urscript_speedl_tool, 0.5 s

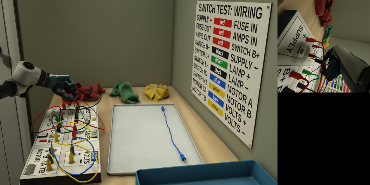R -260 400 1128, 78 59 -21, 26 0 96, 0, tips 17 37 106, 20 51 108, 7 45 63, -10 43 56, -22 42 51. Base. Camera 503, 0 31 95, 100 0 0

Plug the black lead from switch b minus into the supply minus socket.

speedl(in_tool([0.013, -0.002, 0.004, 0.00, 0.00, 0.00]), a=5)
rq_move(255)
set_thumb([0.000, 0.000, 0.000])
set_index([0.000, 0.000, 0.000])
set_middle([0.000, 0.000, 0.000])
set_ring([0.000, 0.000, 0.000])
set_little([0.000, 0.000, 0.000])
set_base([0.000, 0.000, 0.000])
